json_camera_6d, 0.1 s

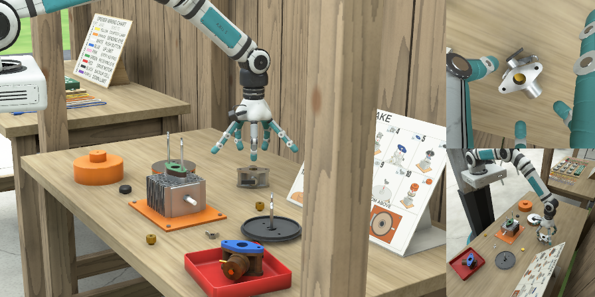R 83 5 1960, 0 96 28, 1 -28 96, 98, tips 0 -57 146, 107 -35 134, 34 47 147, -34 46 147, -113 -37 129. Base. Camera 1395, 0 -96 -28
{"arm": {"position": [0.083, 0.005, 1.960], "rotation": [-1.000, -0.001, 0.006, 0.006, -0.277, 0.961], "gripper": 0.098, "thumb": [0.000, -0.057, 0.146], "index": [0.107, -0.035, 0.134], "middle": [0.034, 0.047, 0.147], "ring": [-0.034, 0.046, 0.147], "little": [-0.113, -0.037, 0.129]}, "base": [0.000, 0.000, 0.000]}

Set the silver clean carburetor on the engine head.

{"arm": {"position": [0.084, 0.005, 1.960], "rotation": [-1.000, -0.002, 0.005, 0.006, -0.276, 0.961], "gripper": 0.098, "thumb": [0.000, -0.056, 0.146], "index": [0.110, -0.036, 0.132], "middle": [0.034, 0.046, 0.147], "ring": [-0.035, 0.047, 0.147], "little": [-0.113, -0.037, 0.130]}, "base": [0.000, 0.000, 0.000]}
